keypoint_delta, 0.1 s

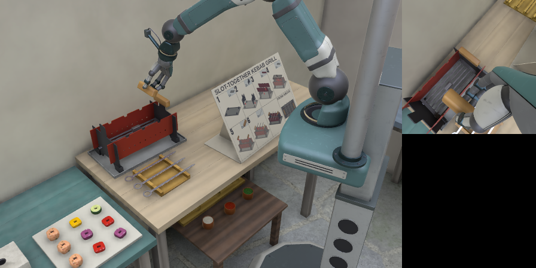R -204 730 1298, -67 67 -31, 40 68 61, 19, tips 15 30 124, 21 64 126, 4 63 125. Base. Camera 1042, -1 59 81, 100 2 0

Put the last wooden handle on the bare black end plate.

R438515489505508505492488487t500507499i500495499m500498499 B500500500
